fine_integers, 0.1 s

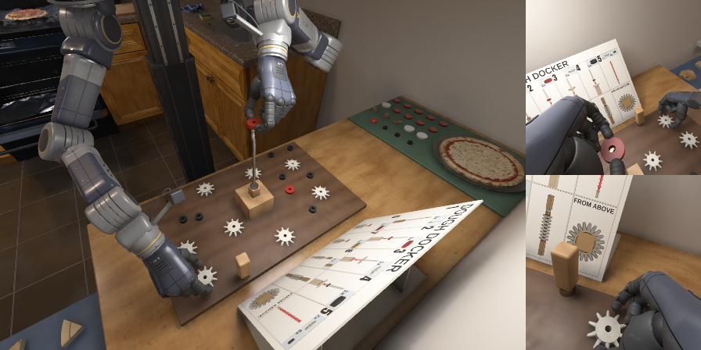R 640 -220 39, 2 41 -91, 100 -6 0, 31, tips 15 15 124, 15 78 125, 6 44 74, -10 40 66, -21 39 59. L 520 -11 294, -6 -41 -91, -99 14 0, 15, tips 17 -25 107, 17 -65 108, 6 -44 66, -10 -42 59, -21 -41 53. Base. Camera 878 -225 584, -57 39 -72, 55 84 2
64018,-21964,3883,-20502,-19343,-4374,3056,1491,1532,12442,1485,7807,12532,568,4371,7428,-1001,4022,6635,-2150,3910,5911,52030,-1057,29363,18296,-21141,3925,1472,1662,-2499,10664,1741,-6501,10807,618,-4441,6633,-1007,-4189,5854,-2129,-4067,5307,0,0,0

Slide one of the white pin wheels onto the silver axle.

63921,-22037,3597,-20484,-19360,-4348,3058,1477,1554,12442,1465,7783,12529,561,4374,7441,-1006,4038,6643,-2109,3910,5901,52068,-1386,29050,18307,-21134,3945,1203,1610,-2605,10584,1762,-6153,10689,620,-4440,6643,-1020,-4191,5831,-2082,-4067,5267,3,-2,-1
